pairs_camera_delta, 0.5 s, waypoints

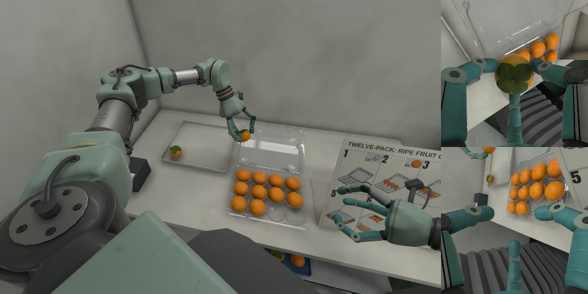R 303 141 461, -62 -12 77, 28 89 36, 59, tips 0 -38 139, 33 19 139, -32 19 139. L 85 -50 696, 42 81 41, 91 -36 -22, 50, tips 0 33 147, 29 -17 146, -28 -16 146. Base. Head 39 46. Camera 625, 0 -70 -72

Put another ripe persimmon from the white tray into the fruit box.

R: position x=+1 y=-14 z=-2 rotation rx=+16.9 ry=-11.9 rz=+4.1 grip=+1 thumb thumb_x=+0 thumb_y=+0 thumb_z=+0 index index_x=+0 index_y=+0 index_z=+0 middle middle_x=+0 middle_y=+0 middle_z=+0 | L: position x=+118 y=+97 z=-144 rotation rx=-28.7 ry=+9.7 rz=-21.4 grip=-15 thumb thumb_x=+0 thumb_y=-5 thumb_z=-2 index index_x=-6 index_y=+3 index_z=-1 middle middle_x=+6 middle_y=+4 middle_z=-2 | base forward=+0 left=+0 turn_left=+0.0 | head pan=-0.1 tilt=+0.0
